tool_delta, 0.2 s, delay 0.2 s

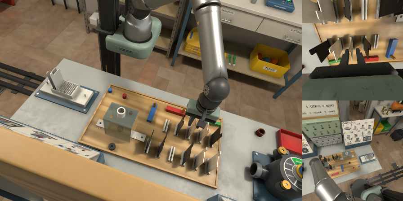R 258 658 373, 0 100 0, -96 0 28, 22. Base. Camera 757, 10 81 58, 99 -13 0

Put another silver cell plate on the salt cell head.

R500500498500500500478 B500500500
